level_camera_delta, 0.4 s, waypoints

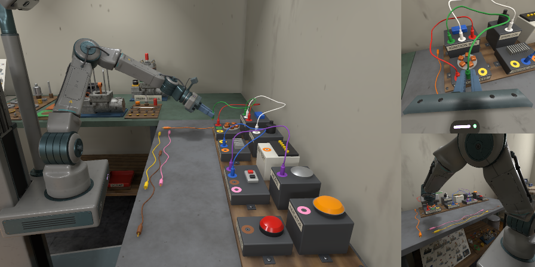R 48 384 1192, 83 54 -12, -14 0 -99, 10. Camera 495, 0 37 93, 100 0 0

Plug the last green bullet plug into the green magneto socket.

R526518493500503495490
